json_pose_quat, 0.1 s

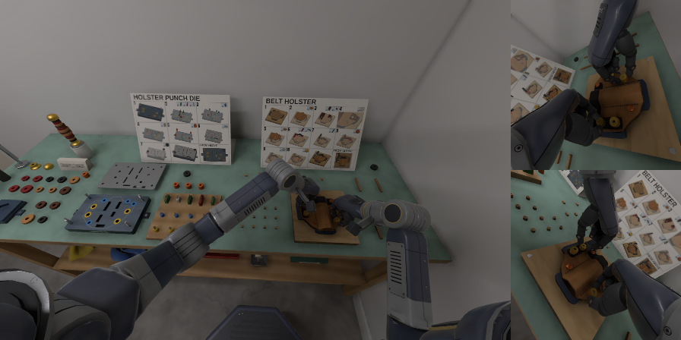R 433 -261 46, 0 0 -100, 91 42 0, 6, tips 15 33 124, 15 63 126, 6 43 74, -10 40 66, -22 39 59. L 488 -155 50, 0 1 -100, -51 86 1, 1, tips 12 -35 123, 16 -59 124, 7 -43 69, -10 -40 62, -21 -40 56. Base. Head 3 48. Camera 112 0 641, 67 4 -74, 5 -100 0
{"right": {"position": [0.433, -0.261, 0.046], "rotation": [0.000, 0.538, 0.843, -0.003], "gripper": 0.006, "thumb": [0.015, 0.033, 0.124], "index": [0.015, 0.063, 0.126], "middle": [0.006, 0.043, 0.074], "ring": [-0.010, 0.040, 0.066], "little": [-0.022, 0.039, 0.059]}, "left": {"position": [0.488, -0.155, 0.050], "rotation": [0.001, 0.264, -0.964, -0.003], "gripper": 0.001, "thumb": [0.012, -0.035, 0.123], "index": [0.016, -0.059, 0.124], "middle": [0.007, -0.043, 0.069], "ring": [-0.010, -0.040, 0.062], "little": [-0.021, -0.040, 0.056]}, "base": [0.000, 0.000, 0.000], "head": [0.052, 0.838]}

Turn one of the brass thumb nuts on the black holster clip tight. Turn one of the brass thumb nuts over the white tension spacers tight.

{"right": {"position": [0.433, -0.259, 0.047], "rotation": [-0.003, 0.712, 0.702, -0.001], "gripper": 0.005, "thumb": [0.015, 0.032, 0.124], "index": [0.015, 0.061, 0.125], "ring": [-0.010, 0.041, 0.066]}, "left": {"position": [0.487, -0.154, 0.051], "rotation": [0.001, 0.046, -0.999, -0.003], "gripper": 0.000, "thumb": [0.018, -0.052, 0.118], "index": [0.018, -0.048, 0.120], "middle": [0.007, -0.043, 0.068], "ring": [-0.010, -0.041, 0.060], "little": [-0.021, -0.041, 0.055]}, "base": [0.000, 0.000, -0.001], "head": [0.054, 0.838]}
